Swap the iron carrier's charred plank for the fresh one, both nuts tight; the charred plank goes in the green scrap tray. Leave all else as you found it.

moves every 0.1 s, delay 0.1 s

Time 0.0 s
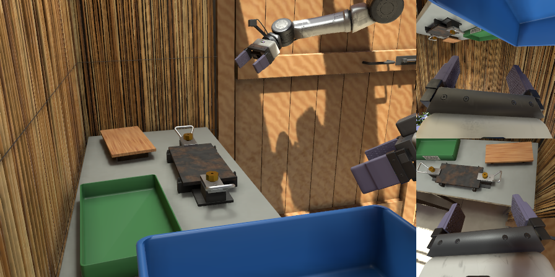C518 R529544582428557461449494586094e638496578 L555557382425553540448491415094e642503419

hold
B500505500
B500519500
B500535500
B500544500
B501543500
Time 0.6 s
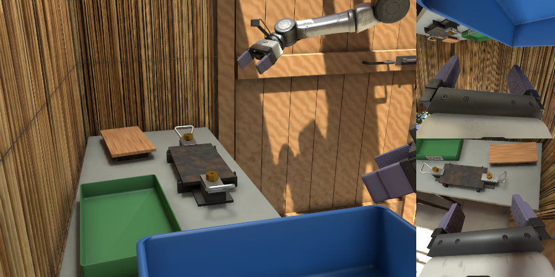C518 R532544570428557461449494586094e641496567 L558556370425554540448491415094e644503408

B501531500
B500514500
hold
hold
hold
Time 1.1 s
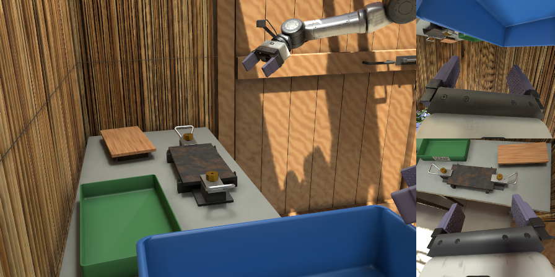C518 R534544563428557461449494586094e643496559 L559557363425553540448491415094e646503400

hold
hold
hold
hold
R500499500e501502500 L500499500e502502500
Re502505500 Le504505499
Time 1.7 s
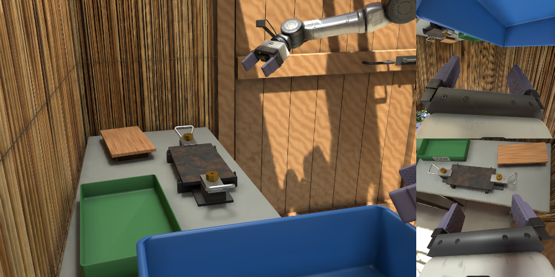C518 R534544562428557461449494586094e643496559 L559557363425553540448491415094e646504400

Re502508500 Le505508499
Re503510500 Le506510499
Re503512500 Le507511498
Re504515501 Le508513498
Re504516501 L500499500e508515498
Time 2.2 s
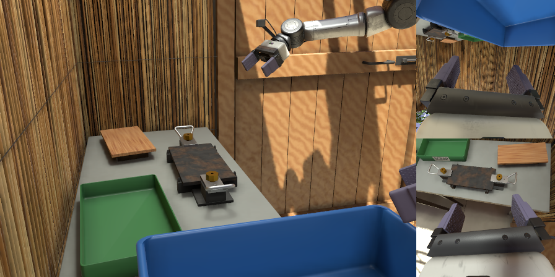C518 R534544562428557461449494586094e644502559 L559556363425554540448491415094e649509400

Re503518501 Le508516498
Re503518501 Le508516497
Re503519502 Le508516497
Re502519502 Le508516496
Re502519503 Le507516496
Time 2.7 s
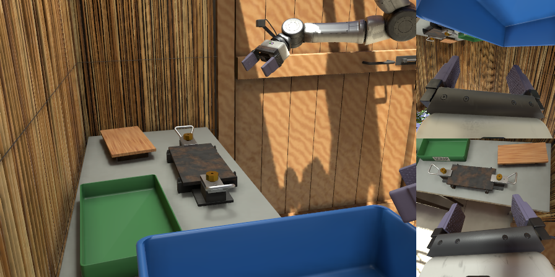C518 R534544562428557461449494586094e646512560 L559556363425554540448491415094e654517398

Re502520503 Le506516496
Re501520503 L500500500e506516496
Re501519503 Le505515496
Re500516504 Le504513497
R500501500e500513503 L500501500e503510497
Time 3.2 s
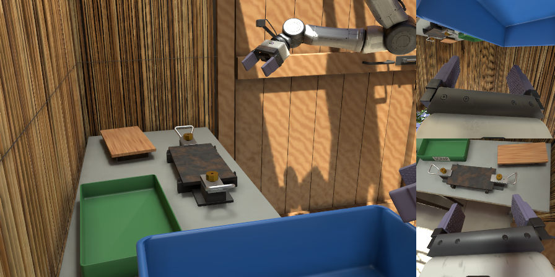C518 R534544562428557461449494586094e646521561 L559556363425554540448491415094e657525396

Re500510502 L500501500e502508498
Le501506498
hold
hold
hold
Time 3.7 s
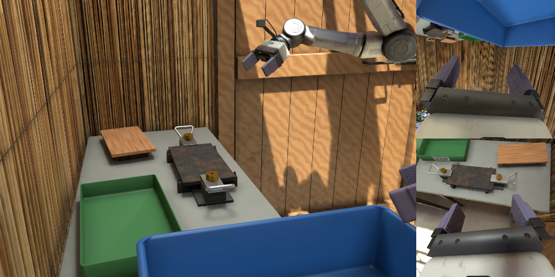C518 R534544562428557461449494586094e646525562 L559556363425554540448491415094e657527395

hold
hold
R499501500500500500460 L498502504497505500460
R497502499501500499460 L496503509492512499460
R494504499501500498460 L493504516486521499460
R492505498502500496500 L491505522481529499460
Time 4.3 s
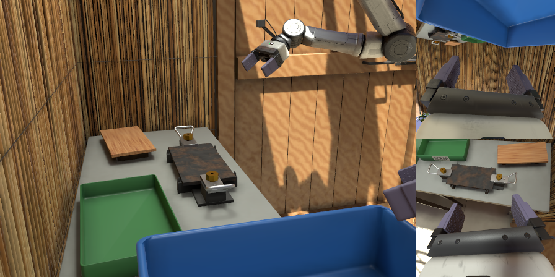C518 R533545562428558462449494586094e645526562 L558557365431557544439486422088e656526392

R489508498503500495500 L490507525479533499467
R486509498503499494463 L490507524478533498500
R484511497504499493500 L491507523478533498500
R483512497505499492500 L491507523479534498500
R481513497505500492500 L490507523479534498500
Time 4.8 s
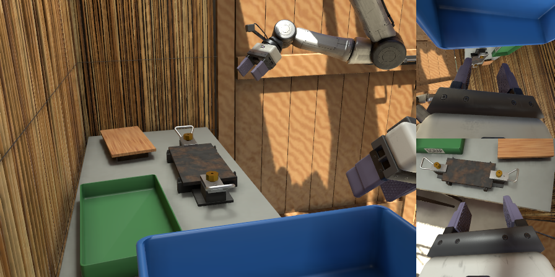C518 R526549561435567465448494585055e634533564 L553561378461578550408468478051e648520378

R480513497505500492500 L489506522479533499500
R481513497505500491500 L490506521478533499500
R482514497505499491500 L490506520478533498500
R481513496504499492500 L489506520478533498500
R481513496504499492500 L488506521479534499500
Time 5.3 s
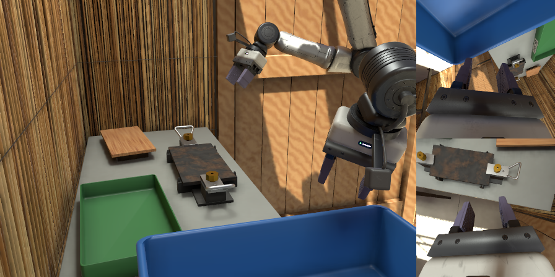C518 R516556559446579471446495584050e619541565 L548564388490595530414476546051e632517368

R481513497505500491500 L488505521479534499500
R481513497505500491500 L487505521480534499500
R481512497505499492500 L485505524486538500500
R482512497505499492500e470506506 L483506529493543500500
R482513497505499491500 L482506531498547500500
